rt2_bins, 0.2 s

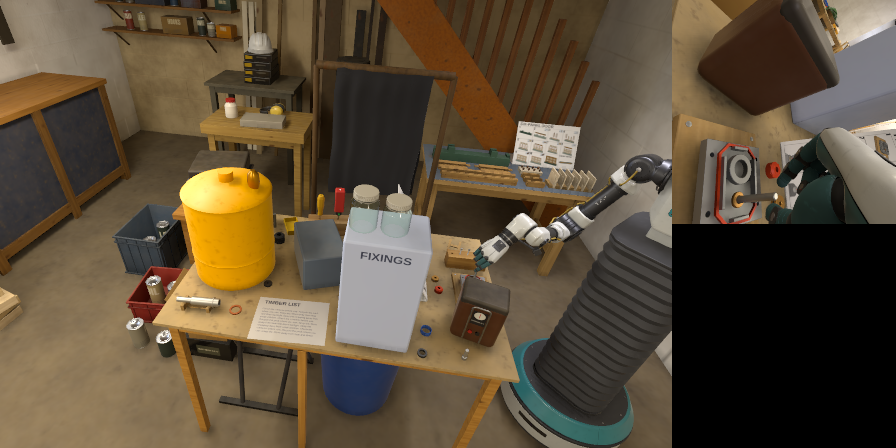R 515 -385 113, 16 -36 -92, 98 20 9, 8, tips 15 30 124, 15 64 125, 7 43 71, -10 40 62, -21 39 58. Base. Camera 1617 149 1038, -49 -65 -57, -82 57 5

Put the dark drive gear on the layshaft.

0 122 138 149 138 129 114 233 128 128 128 128 128 128 128 128 129 128 128 129 128 127 129 128 128 128
